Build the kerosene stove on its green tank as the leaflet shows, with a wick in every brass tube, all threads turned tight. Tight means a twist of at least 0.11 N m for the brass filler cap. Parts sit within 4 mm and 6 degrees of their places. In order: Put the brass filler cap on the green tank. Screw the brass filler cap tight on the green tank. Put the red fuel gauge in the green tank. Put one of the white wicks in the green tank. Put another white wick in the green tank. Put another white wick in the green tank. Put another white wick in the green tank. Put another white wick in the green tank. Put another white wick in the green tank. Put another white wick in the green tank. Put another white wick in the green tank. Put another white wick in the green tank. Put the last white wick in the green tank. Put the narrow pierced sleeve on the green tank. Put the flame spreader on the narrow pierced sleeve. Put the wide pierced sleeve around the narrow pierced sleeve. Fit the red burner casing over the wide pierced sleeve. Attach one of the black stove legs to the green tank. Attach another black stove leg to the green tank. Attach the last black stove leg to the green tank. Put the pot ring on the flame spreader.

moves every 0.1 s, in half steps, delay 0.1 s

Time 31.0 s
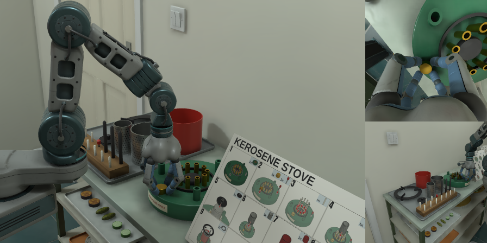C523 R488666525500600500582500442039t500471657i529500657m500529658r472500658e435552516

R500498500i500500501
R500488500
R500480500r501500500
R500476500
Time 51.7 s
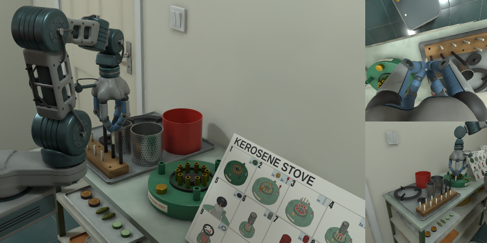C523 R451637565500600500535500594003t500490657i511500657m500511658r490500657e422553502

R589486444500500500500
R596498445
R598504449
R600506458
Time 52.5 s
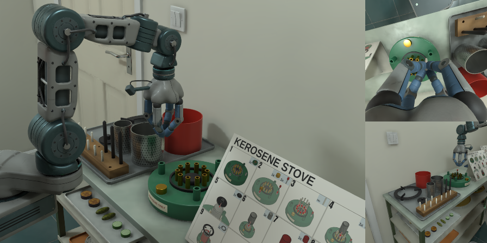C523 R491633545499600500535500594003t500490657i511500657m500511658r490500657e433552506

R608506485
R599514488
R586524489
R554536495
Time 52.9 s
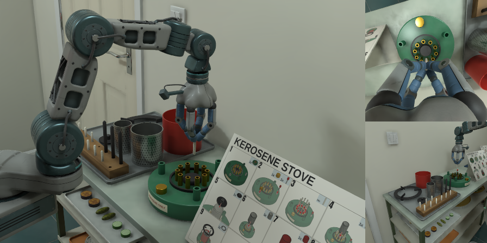C523 R513635541499600500535500594003t500490657i511500657m500511658r490500657e449557512

R523540501
R505526503
R499510502
hold
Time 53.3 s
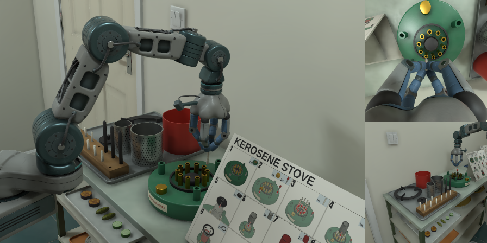C523 R521642541500600500535500594003t500490657i511500657m500511658r490500657e456560514

R500500500
hold
hold
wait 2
R500516500
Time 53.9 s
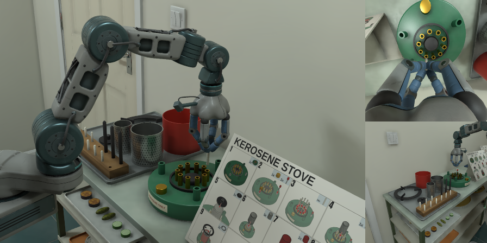C523 R521642541500600500535500594003t500490657i511500657m500511658r490500657e455560514

R500532500
R500542500e512510496
R500542500
R498542499
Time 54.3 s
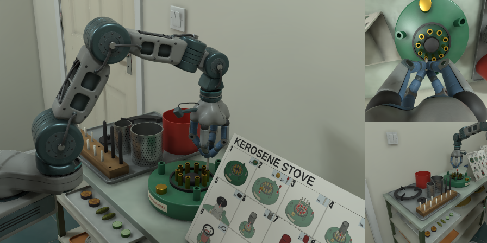C523 R521649541500600500535500594003t500490657i511500657m500511658r490500657e458562514

R499540502
R499524502
hold
hold
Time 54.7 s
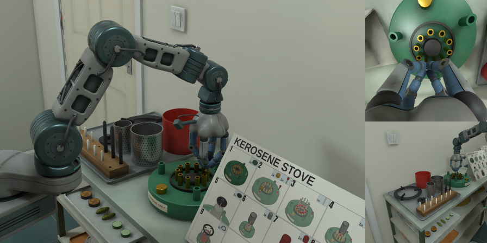C523 R521655541500600500535500594003t500490657i511500657m500511658r490500657e459563514

hold
Rt500507496i489500494m500488493r511500494
Rt500502499i496500498m500496498r504500498
Rt500499500i501500500m500501500r499500500
Rt500497500i503500500m500503500r497500500
Rt500495500i505500500m500505500r495500500
Rt500494499i506500499m500506499r494500499
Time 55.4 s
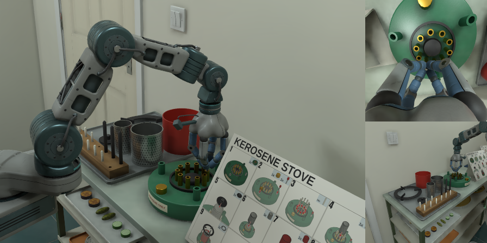C523 R520655541500600500535500594007t500488658i513500658m500513658r488500658e459563514

Rt500496500i504500500m500504500
Rr498500500
hold
Rm500499500
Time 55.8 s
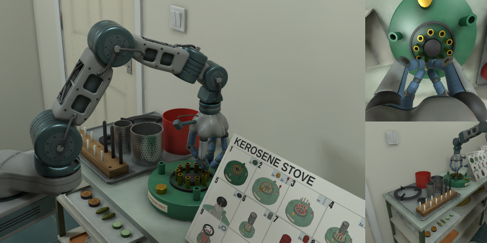C523 R520655541500600500535500594017t500482657i518500657m500518658r482500657e459563514

Ri499500500m500499500
hold
hold
hold
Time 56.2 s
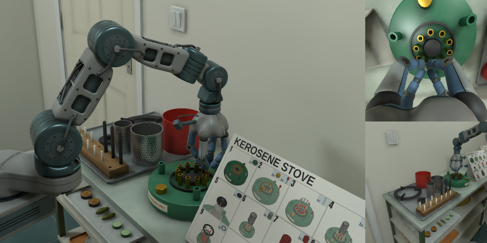C523 R520655541500600500535500594016t500482658i518500657m500517658r482500658e459563514

R500474500
R493446503500498500500
R470432514500494500500
R442436527501490498500
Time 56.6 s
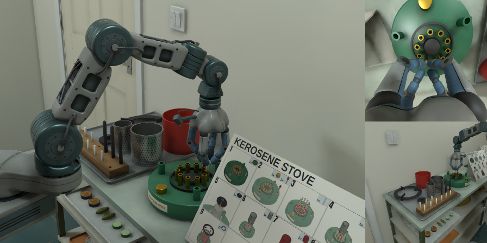C523 R520650541500600500534500594016t500482658i517500657m500517658r483500658e457562514

R417458539504486498500
R402482543504482498500
R397496547504480498500
R396496549504480498500
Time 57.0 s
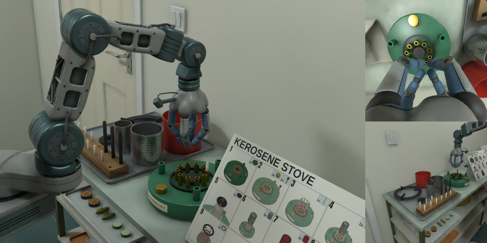C523 R504641548502600502525497597016t500482658i517500657m500517658r483500658e443555511

R396496546502482497500
R396496546501482498500
R397496547503480499500
R396496549504480498500
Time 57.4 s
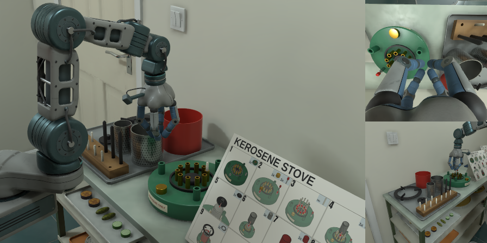C523 R479640559505600505509495599016t500482658i517500657m500517658r483500658e427552506

R394496548502482497500e476500475
R394496548502482497500
R398498546504480498500
R400504547504480498500
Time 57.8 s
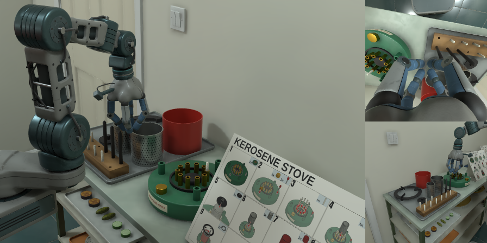C523 R459639568508599507497493600016t500482658i517500657m500517658r483500658e424552502

R409528543501482498500
R426554536501486498500
R455564521
R478560507
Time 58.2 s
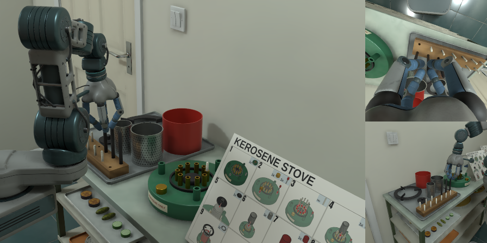C523 R439647578509599510483492598016t500482658i517500657m500517658r483500658e425552507

R494536501
R500512500
hold
hold
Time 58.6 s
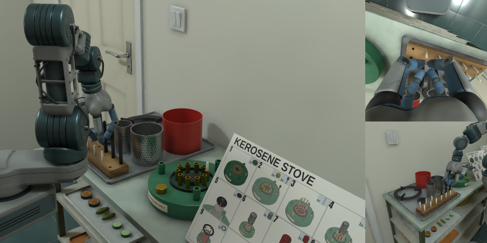C523 R437653578509599510483491598016t500482658i517500657m500517658r483500658e425552510

hold
hold
hold
R500518500
R500536500
